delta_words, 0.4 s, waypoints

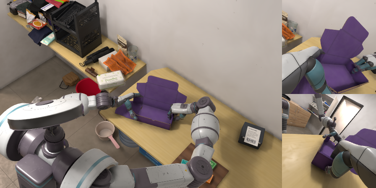R 236 1546 1085, -23 96 12, -91 -26 32, 0, tips 21 43 152, 25 69 153, 9 56 77. L 48 1541 1147, 79 51 -35, -37 -6 -93, 119, tips 21 26 144, 29 -145 144, 5 -142 147. Base. Camera 2486, 2 77 63, 100 -3 0

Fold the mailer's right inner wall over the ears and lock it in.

R left 2 down 5 ccw 1t500508498i501495498m500500500 L right 2 down 2 near 2 tipaway 0 close 1t501498501i501503502m500502501 B500500500
